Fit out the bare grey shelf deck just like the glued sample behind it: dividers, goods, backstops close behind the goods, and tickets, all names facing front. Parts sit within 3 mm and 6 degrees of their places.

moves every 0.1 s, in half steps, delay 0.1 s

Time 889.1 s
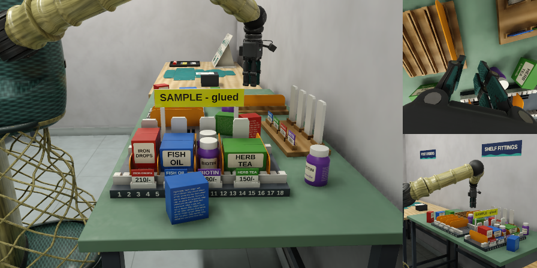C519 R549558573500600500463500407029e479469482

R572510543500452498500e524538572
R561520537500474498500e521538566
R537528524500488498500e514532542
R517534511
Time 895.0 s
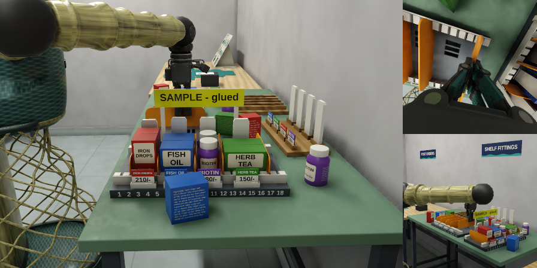C519 R484568501501600499503499400002e424501398

hold
R500500502
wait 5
R500498502
hold
hold
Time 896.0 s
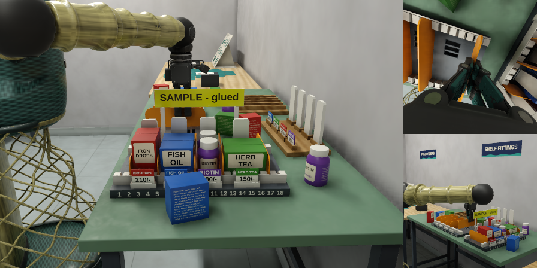C519 R484568501501600499503499400002e423501398

R499506508
R498514512500498500500
R499518510
R499520504
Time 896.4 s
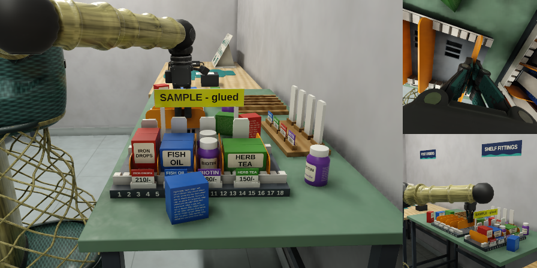C519 R484570503501600499503499400002e425500399

R498522500
R500524500
R500524502
R500522502
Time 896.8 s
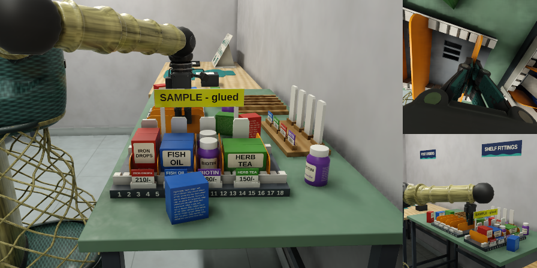C519 R484575503501600499503499400002e426500399

hold
R498506500
hold
hold
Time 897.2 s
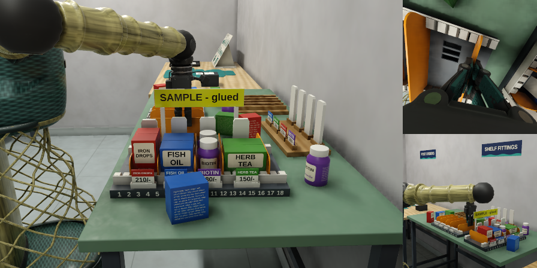C519 R484577503501600499503499400002e426500400

R498502502
R498500502500500500510
hold
hold
R500498502
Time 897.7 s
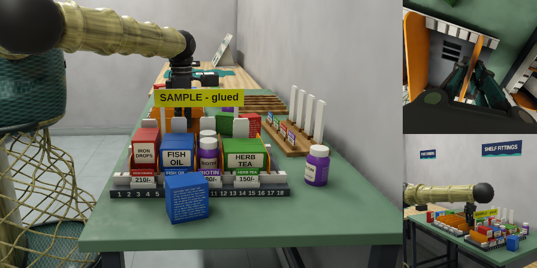C519 R484577503500600500503499400016e426500399

hold
hold
hold
R498478500
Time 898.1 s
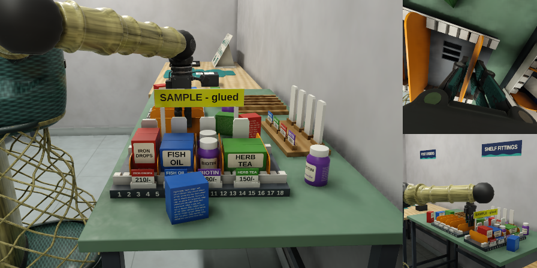C519 R484577503500600500503500400016e426500400

R498458502
R499446510
R500444524
R500454555e541450534
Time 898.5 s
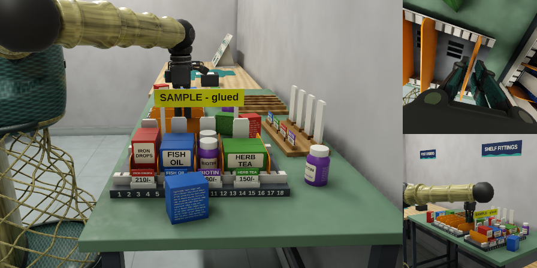C519 R484568504501600500503500400016e425499399

R497468587500498502500e566428558
R497482613500496502500e585416581
R498490623500496500511
R497494627502496500500
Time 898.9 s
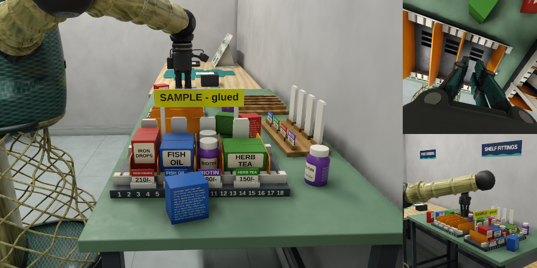C519 R484562523500600499505499400016e439484411

R497494629502496500527e581434609
R497496627502496500500e574448614
R495496627502494500525e568454617
R495496627e561462618
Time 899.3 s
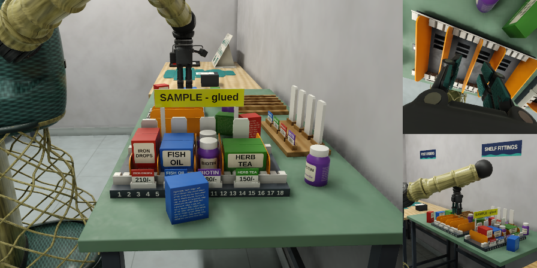C519 R484561554500600499508499400057e460466442

R497494629502496498521e555468621
R497496629502496500500e549474622
R497496629504496501506e543480622
R498496625502496500500e537486619
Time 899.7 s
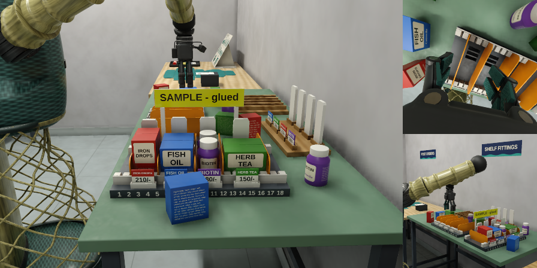C519 R483560578500600498511499401080e469461463

R498496625502494498500e531492620
R497498627e525496619
R496500621502498500500e520502614
R499508605502498500500e514506599
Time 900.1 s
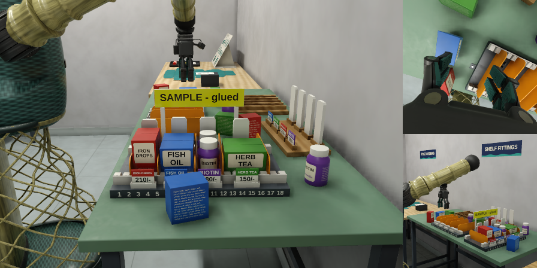C519 R483559608500600499514499401081e477459497

R499520577e511514576
R499530546
R501534518
R502524502
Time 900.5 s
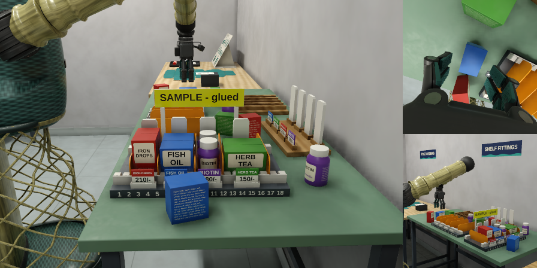C519 R483564619500600499515499401081e479461508

R502508500
R500502500
hold
hold
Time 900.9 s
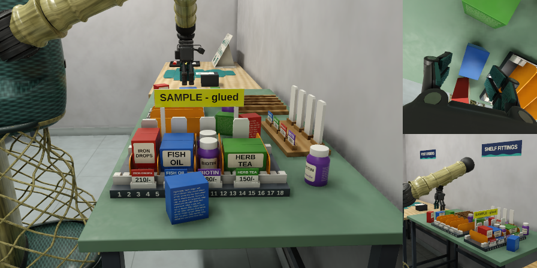C519 R483567619500600499515499401081e480462509

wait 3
R500500500
R500500498
hold
hold
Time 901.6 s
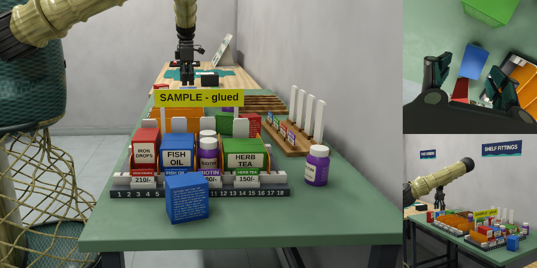C519 R483567619500600500515500401081e480463509

hold
R502510498
R507520495500502500500
R507526495
R505528495500502500500e506518499
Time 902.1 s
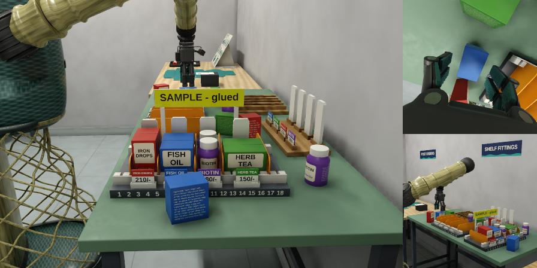C519 R484569618500600499514499401081e480463509

R502532498e508522501
R500532500
R500522500
R500510500
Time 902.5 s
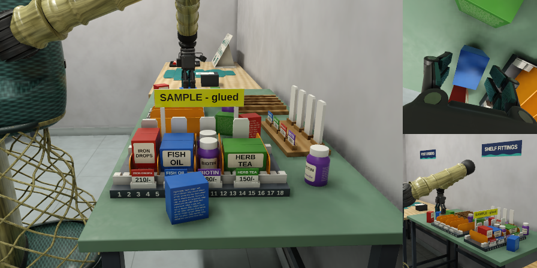C519 R485575618500600499513499401081e481467509

hold
R500500500500500500468
hold
hold
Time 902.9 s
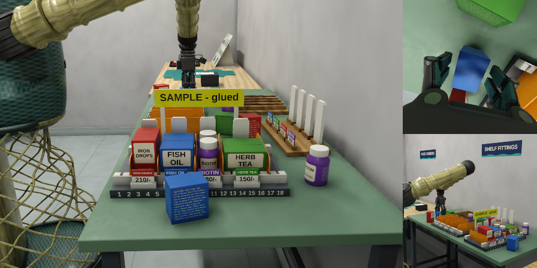C519 R485577618500600499513499401078e482468509

hold
hold
hold
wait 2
R498478502
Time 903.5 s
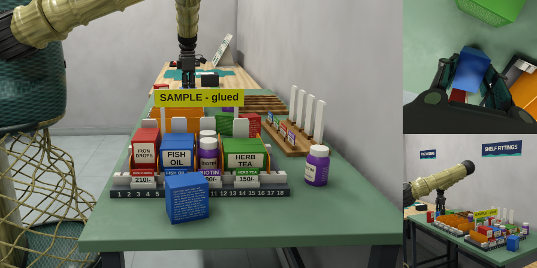C519 R485577618500600499513499401052e482468509

R498454500
R500430500e488470482
R499418496500502500500e485464476
R493428479500510500500e483462465
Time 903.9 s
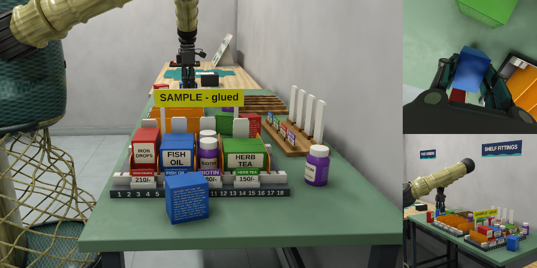C519 R485568618500600500513500401052e480463507

R486442458500522500500e481464449
R479458434500542500500e477464436
R477470420500564502500e471460425
R475478411500574502500e467460422
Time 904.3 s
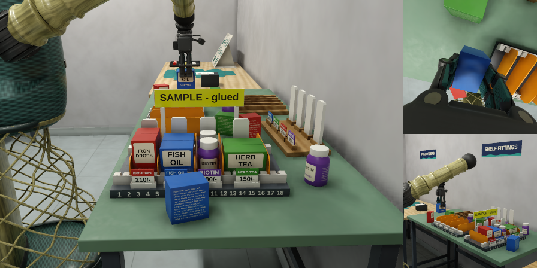C519 R482555609501600500495500400052e476455497

R475482409498578502500e463460420
R475484409498578502500e461466423
R473484409498580502500e457468421
R473484409498580502500e455470421
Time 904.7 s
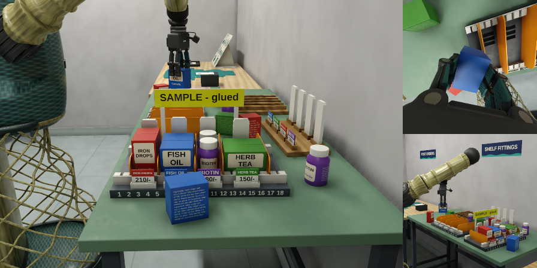C519 R476551590500600500442501419052e468447479

R473484409498580502500e451472420
R475486409498580500500e447476419
R475490409498574500500e447484419
R476500418498556502500
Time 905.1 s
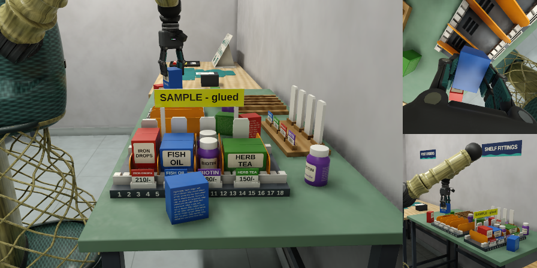C519 R471548570501600501406501466052e457441461

R480510430498538502500
R488524456498520502500
R495532481
R499524496
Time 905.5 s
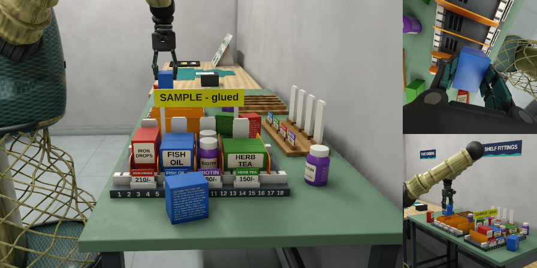C519 R466550555500600500400500496052e449442448

R500510502
R500500500500500498500
hold
hold
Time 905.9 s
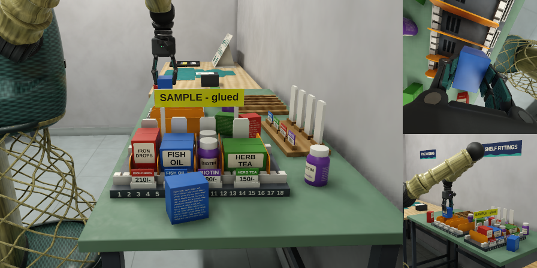C519 R466553555500600500400500496052e450442448

R500500502
hold
hold
R499506494500502500500e503512490
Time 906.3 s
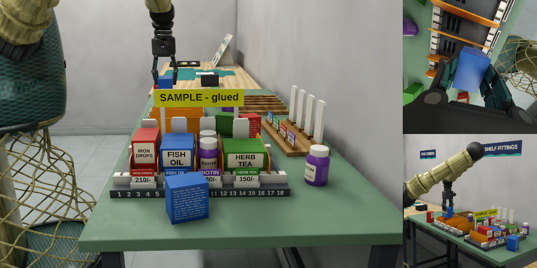C519 R466553555500600500400500496052e450442449

R501518490e506518489
R501534492
R500548498
R496558501
